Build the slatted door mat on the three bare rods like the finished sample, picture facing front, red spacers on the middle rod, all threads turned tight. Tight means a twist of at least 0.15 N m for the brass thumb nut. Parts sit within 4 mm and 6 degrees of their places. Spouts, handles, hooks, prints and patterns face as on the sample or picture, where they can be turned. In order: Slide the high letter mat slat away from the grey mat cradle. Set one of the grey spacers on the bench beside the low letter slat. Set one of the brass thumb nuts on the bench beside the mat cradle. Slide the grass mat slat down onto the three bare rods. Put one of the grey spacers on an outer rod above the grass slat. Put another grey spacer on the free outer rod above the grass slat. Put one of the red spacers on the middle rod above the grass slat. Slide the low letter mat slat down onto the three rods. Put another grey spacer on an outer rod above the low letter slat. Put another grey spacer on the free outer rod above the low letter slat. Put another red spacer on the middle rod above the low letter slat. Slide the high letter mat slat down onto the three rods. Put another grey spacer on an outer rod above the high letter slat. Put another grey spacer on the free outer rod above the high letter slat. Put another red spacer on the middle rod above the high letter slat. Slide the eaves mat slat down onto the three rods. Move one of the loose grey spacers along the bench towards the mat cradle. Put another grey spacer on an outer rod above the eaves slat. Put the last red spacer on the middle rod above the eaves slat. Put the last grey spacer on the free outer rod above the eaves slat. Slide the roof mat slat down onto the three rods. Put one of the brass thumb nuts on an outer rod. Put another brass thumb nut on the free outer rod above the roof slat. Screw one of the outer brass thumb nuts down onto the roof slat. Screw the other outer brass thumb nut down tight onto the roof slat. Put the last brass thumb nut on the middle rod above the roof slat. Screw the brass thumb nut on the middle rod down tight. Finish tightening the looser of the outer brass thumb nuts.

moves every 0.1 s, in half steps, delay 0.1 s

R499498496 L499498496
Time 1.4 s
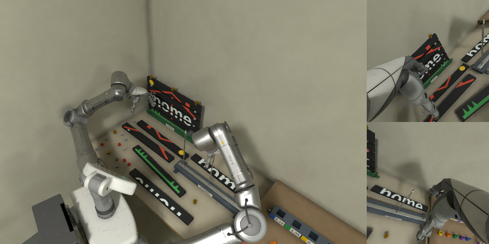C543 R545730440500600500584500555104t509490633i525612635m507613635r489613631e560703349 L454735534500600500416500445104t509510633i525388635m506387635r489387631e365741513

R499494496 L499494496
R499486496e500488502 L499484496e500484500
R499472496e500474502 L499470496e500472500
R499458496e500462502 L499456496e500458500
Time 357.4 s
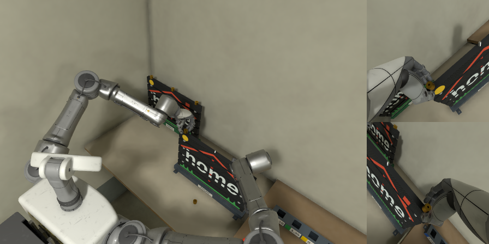C543 R582735426501600499517501599028t515529634i525572635m507572635r489544571e556675316 L512735490500600499438499421027t515471634i525428635m507428635r489457571e407664482

R496496501500406502500e523536546 L498496500502410502500
R494496501501400504500 L498496500502404502500
R494496501501392504500 L496498499502398502500
R494496501500386502500 L496498499502416502500
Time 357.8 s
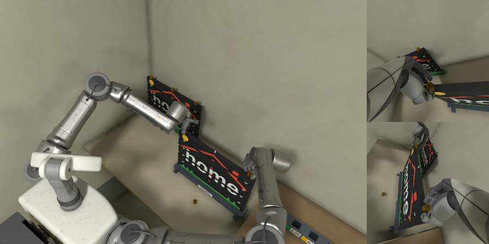C543 R582735425501600500448501586028t515529634i525572635m507572635r489544571e560682327 L512735491501600499502499400027t515471634i525428635m507428635r489457571e423662472

R492496502500386502500e512530624 L495496497500442502500e560512459
R490496502498408502500e503520610 L494496499500468502500
R492494502498438500500
R493496497498468500500 L495496497
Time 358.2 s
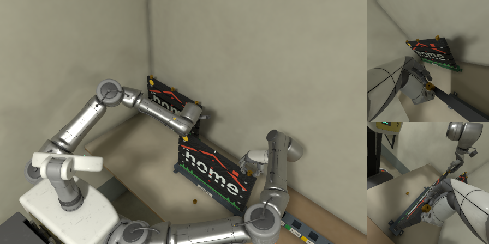C543 R582735426500600501407500537028t515529634i525572635m507572635r489544571e562686345 L512735491500600499529499404027t515471634i525428635m507428635r489457571e430663467

hold
hold
hold
hold
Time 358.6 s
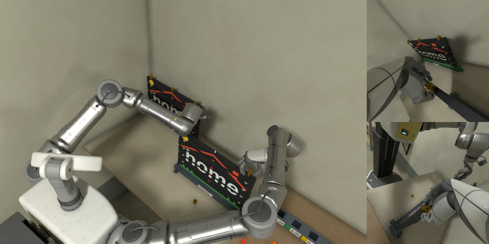C543 R581735425500600501405500532028t515529634i525572635m507572635r489544571e562686347 L512734490500600500529500404027t515471634i525428635m507428635r489457571e431663467

hold
hold
R496496499
Ri500501500 Li500501500m500501500
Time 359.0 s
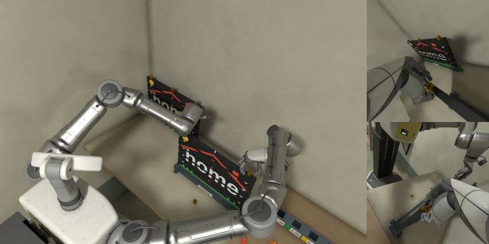C543 R581734426500600500405500532028t515529634i525572635m507572635r489544571e562686347 L512735490500600500529500404027t515471634i525428635m507428635r489457571e430663467

R498498500t501504500i500497500m500497500 Lt500497501i500504500m500505500
R498498502m500496500 L498498498i500505500m500505500
Rt501504500 Lt501496500i500505500m500506500
Rt500499500i500497500m500496500 Lt501494500i500504500
Ri501497500m500496500 Lt501492498i500503499m500503499r500500499
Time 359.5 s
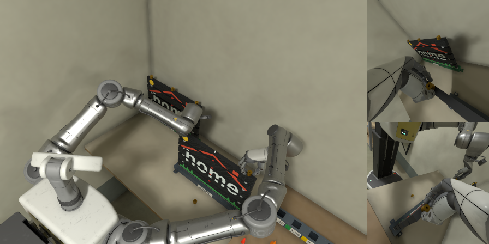C543 R582735426500600500405500532021t515532634i525569635m507569635r489544571e562686348 L512735490500600500529500404018t515468634i525433635m507434636r489457571e431663467

Ri500497500 Lt502482495i499507498m499507497r500500497
Rt500501500i500501500m500501500 Lt502478492i498510496m499509495
Rt501513497i499497499m500496498r500500499 Lt502481493m499507496r500500497
Rt500501500i500500501m500500501r500500501 Lt501482494m500507498r500500497
